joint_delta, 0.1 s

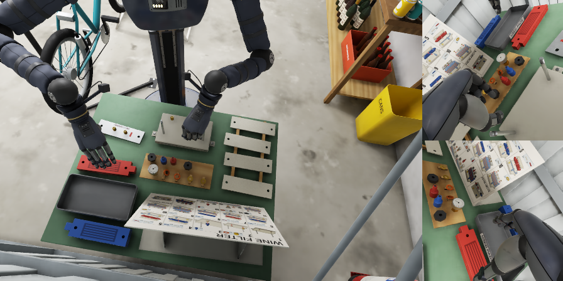R joints 33 68 -46 118 53 -56 28, 490 -278 952, 0 0 -100, 94 34 0, 96, tips 15 -12 123, 21 106 124, 4 106 125, -13 107 122, -28 104 102. L joints 31 22 -46 113 34 -79 9, 471 18 925, 0 1 -100, -69 72 0, 16, tips 15 -26 124, 15 -69 125, 7 -44 74, -10 -40 66, -21 -39 59. Torso joints 765. Camera 892 -66 1751, -41 16 -90, 21 97 8

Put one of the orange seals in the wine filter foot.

R500500500500501500500500t500500500i500500500m500500500r500500500l500500500 L554466485381576556383503t500502500i500499500m500500500r500500499l501500501
